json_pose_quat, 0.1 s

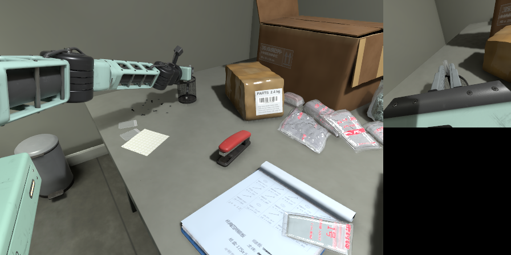R 766 576 126, 72 66 -22, 67 -74 0, 13. Camera 413 -332 443, 31 79 -52, 92 -39 -5
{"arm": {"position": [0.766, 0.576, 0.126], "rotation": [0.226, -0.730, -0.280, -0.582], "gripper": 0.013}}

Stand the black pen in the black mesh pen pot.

{"arm": {"position": [0.765, 0.574, 0.121], "rotation": [0.225, -0.730, -0.280, -0.582], "gripper": 0.026}}
